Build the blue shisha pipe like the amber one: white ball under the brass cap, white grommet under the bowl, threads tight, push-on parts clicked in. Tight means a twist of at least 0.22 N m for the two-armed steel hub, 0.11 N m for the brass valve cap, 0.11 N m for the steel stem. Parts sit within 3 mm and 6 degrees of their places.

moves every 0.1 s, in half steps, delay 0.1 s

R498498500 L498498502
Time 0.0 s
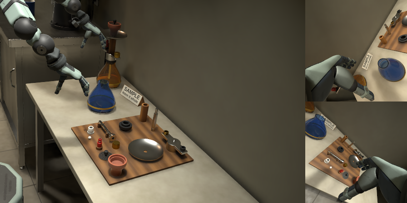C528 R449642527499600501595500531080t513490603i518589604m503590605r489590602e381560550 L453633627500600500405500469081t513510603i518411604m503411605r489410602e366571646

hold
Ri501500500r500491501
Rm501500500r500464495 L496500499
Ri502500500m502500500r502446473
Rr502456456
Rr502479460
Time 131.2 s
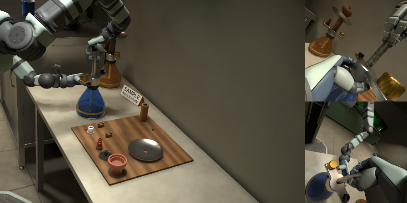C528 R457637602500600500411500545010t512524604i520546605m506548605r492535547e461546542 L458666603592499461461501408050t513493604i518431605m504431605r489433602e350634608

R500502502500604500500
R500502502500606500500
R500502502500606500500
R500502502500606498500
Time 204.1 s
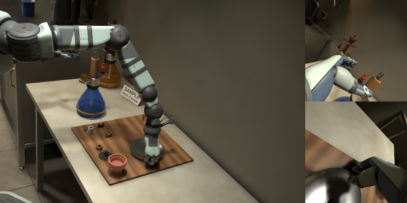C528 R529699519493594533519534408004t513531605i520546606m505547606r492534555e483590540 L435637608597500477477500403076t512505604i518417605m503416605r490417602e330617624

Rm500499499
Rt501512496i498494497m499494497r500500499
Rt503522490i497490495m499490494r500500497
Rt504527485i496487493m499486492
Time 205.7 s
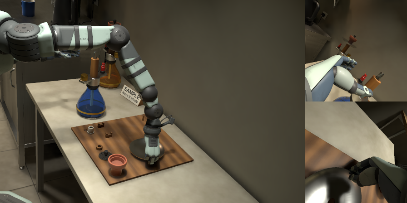C528 R529699519493594533519534408000t514535604i524543605m506545606r491535548e483590540 L435637608597500477477500403076t512505604i518417605m503416605r490417602e330617624

R496498498510500501500i492486493r500501499
R499498496520500503500
R499496494530500506500
R497496494537500507500
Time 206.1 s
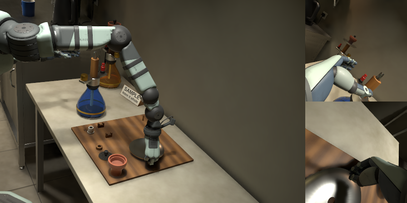C528 R529699519491590543518544412000t514535604i523543605m506545605r491536547e484589536 L435637608597500477477500403076t512505604i518417605m503416605r490417602e330617624

R497496492541500507500
R499494494543500509500e513520413
R497494496545500510500
R497490496545500508500
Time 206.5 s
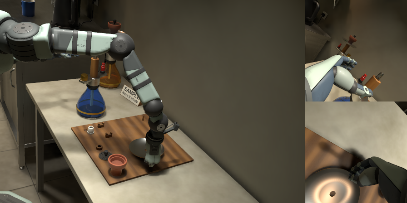C528 R529698519485571569514570430000t514534604i522542605m506544605r491536547e488590518 L435637608597500477477500403076t512505604i518417605m503416605r490417602e330617624

R497486496543500507500t502526487m498489493
R496482498539500507500
R497480496533500506500
R496484498524500505500t503528486i495490495
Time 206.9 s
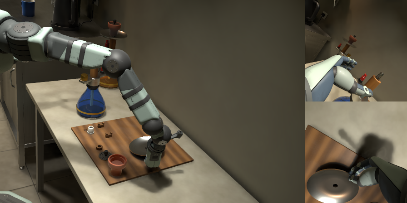C528 R529694518482546587509589455000t513533605i521540604m508544605r491536547e487597498 L435637608597501477477500403076t512505604i518417605m503416605r490417602e330616624

R496488498516500502500
R496492499508500501500
hold
hold
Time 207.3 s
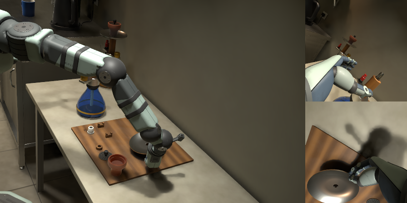C528 R529693518481537591508593463000t513533605i522540604m508544604r491536547e484601489 L435637608597500477477500403076t512505604i518417605m503416605r490417602e330616624

hold
Rt504528485i495491495
R496494501
hold
R494494501
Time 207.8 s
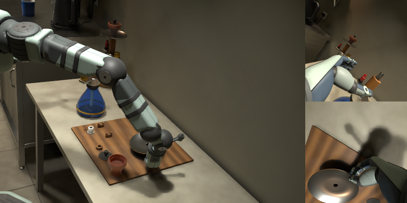C528 R529692518481537591508593463000t513533604i520541604m507544604r491536547e484601489 L435637608597500477477500403076t512505604i518417605m503416605r490417602e330616624

hold
hold
hold
R496486499
